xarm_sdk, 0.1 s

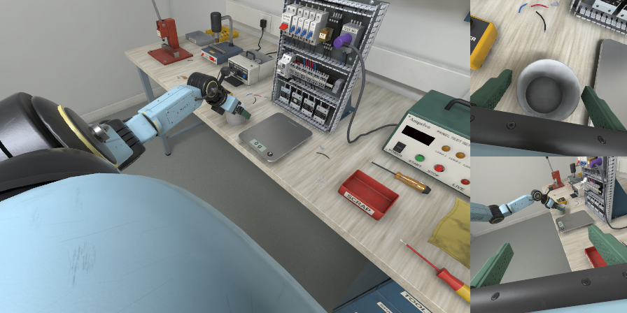R 409 -68 336, 8 97 -24, 99 -9 -6, 110. L 520 586 50, 67 8 -73, 12 -99 0, 102. Camera 72 61 536, 44 52 -73, 76 -64 0
right.set_servo_cartesian([409.1, -67.7, 336.1, -165.6, -75.7, 70.7])
right.set_gripper_position(850)
left.set_servo_cartesian([520.2, 586.1, 49.5, -180.0, -42.7, 6.9])
left.set_gripper_position(788)

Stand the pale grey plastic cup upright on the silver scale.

right.set_servo_cartesian([409.1, -67.8, 336.0, -165.6, -75.7, 70.6])
left.set_servo_cartesian([520.7, 586.4, 48.1, -180.0, -42.8, 7.0])
